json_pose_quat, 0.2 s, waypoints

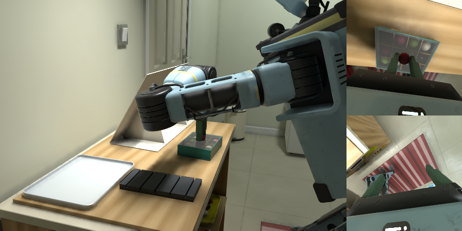R 402 -459 216, -1 -1 -100, 0 -100 1, 110. L 402 126 67, -1 -1 -100, 26 -96 1, 28. Base. Camera -160 991 423, 60 -75 -27, -78 -63 2
{"right": {"position": [0.402, -0.459, 0.216], "rotation": [0.003, 1.000, 0.000, -0.003], "gripper": 0.110}, "left": {"position": [0.402, 0.126, 0.067], "rotation": [0.003, 0.991, 0.133, -0.005], "gripper": 0.028}, "base": [0.000, 0.000, 0.000]}

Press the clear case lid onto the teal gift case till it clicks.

{"right": {"position": [0.402, -0.459, 0.215]}, "left": {"position": [0.402, 0.126, 0.066], "rotation": [0.007, 0.991, 0.133, -0.006], "gripper": 0.045}}
